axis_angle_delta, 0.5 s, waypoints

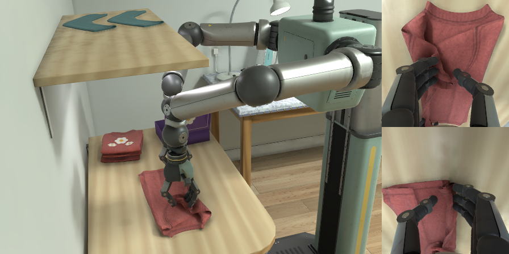R 542 -126 32, 1 -1 -100, -100 -2 -1, 30, tips 0 -25 145, 23 23 147, 0 23 146, -23 22 147. L 580 113 39, 0 0 -100, 100 1 0, 30, tips 0 25 145, 23 -22 147, 0 -23 146, -23 -23 146. Base. Camera 768 1107 750, -21 -89 -41, -97 25 -5

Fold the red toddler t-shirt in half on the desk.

right position: 0.4 0.0 0.0; gripper: 3.1; thumb: 0.0 0.0 0.0; index: 0.0 0.0 0.0; middle: 0.0 0.0 0.0; ring: 0.0 0.0 0.0
left position: 0.6 0.0 0.0; gripper: 3.0; thumb: 0.0 0.0 0.0; index: 0.0 -0.1 0.0; middle: 0.0 0.0 0.0; ring: 0.0 0.0 0.0
base: 0.0 0.0 0.0
